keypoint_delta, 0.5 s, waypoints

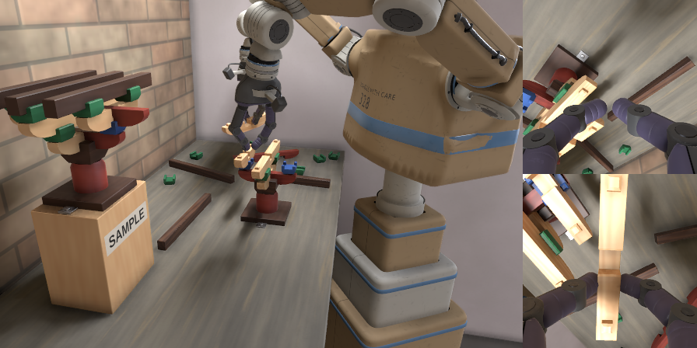R -25 265 1058, 0 100 0, -66 0 75, 12, tips 0 -15 145, 0 13 146. L -19 250 790, -13 97 22, -86 0 -52, 4, tips 0 10 146, 0 -10 147. Base. Camera 487, 0 37 93, 100 -1 0

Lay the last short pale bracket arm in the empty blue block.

R581495402499499517502500482t500525487i500463476 L500499501503501502496501497t500500500i500500500 B500500500
